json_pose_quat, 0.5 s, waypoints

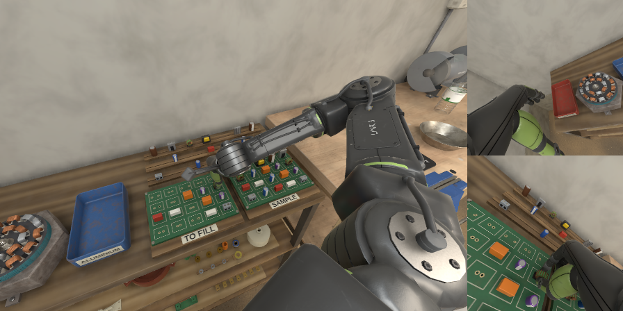R 432 -292 32, 1 -1 -100, 94 -33 1, 0, tips 16 35 124, 16 56 125, 7 45 64, -10 43 56, -22 42 52. L 461 371 330, 0 0 -100, -100 0 0, 96, tips 15 12 123, 21 -106 124, 4 -106 125, -13 -107 122, -28 -104 102. Base. Head -42 43. Camera 83 -54 546, 54 -48 -69, -66 -75 0
{"right": {"position": [0.432, -0.292, 0.032], "rotation": [0.005, 0.816, 0.578, 0.001], "gripper": 0.000, "thumb": [0.016, 0.035, 0.124], "index": [0.016, 0.056, 0.125], "middle": [0.007, 0.045, 0.064], "ring": [-0.010, 0.043, 0.056], "little": [-0.022, 0.042, 0.052]}, "left": {"position": [0.461, 0.371, 0.330], "rotation": [0.001, 0.707, -0.707, 0.000], "gripper": 0.096, "thumb": [0.015, 0.012, 0.123], "index": [0.021, -0.106, 0.124], "middle": [0.004, -0.106, 0.125], "ring": [-0.013, -0.107, 0.122], "little": [-0.028, -0.104, 0.102]}, "base": [0.000, 0.000, 0.000], "head": [-0.725, 0.756]}

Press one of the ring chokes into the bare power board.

{"right": {"position": [0.429, -0.292, 0.016], "rotation": [0.002, 0.820, 0.572, 0.000], "thumb": [0.020, 0.069, 0.107], "index": [0.023, 0.022, 0.106], "middle": [0.007, 0.045, 0.063], "little": [-0.022, 0.042, 0.051]}, "left": {"position": [0.459, 0.372, 0.330], "rotation": [0.002, 0.707, -0.707, 0.000]}}
